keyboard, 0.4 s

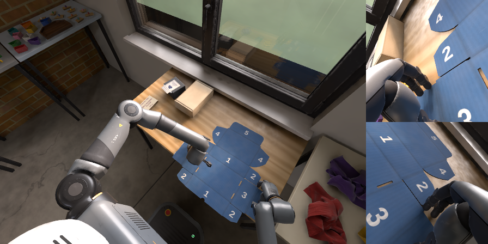R 320 923 119, -3 100 -8, 29 9 95, 57, tips 17 11 124, 27 86 125, 6 83 125, -16 82 121. L -18 921 367, -36 93 8, -32 -4 -95, 55, tips 17 -11 124, 27 -84 125, 6 -82 125, -16 -82 121. Base. Camera 1672, -6 85 52, 100 7 0

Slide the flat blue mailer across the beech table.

R> a41 f1 w11 x5 index 0 -3 -2 middle 0 -1 0 L> a37 w7 x4 index 0 2 0
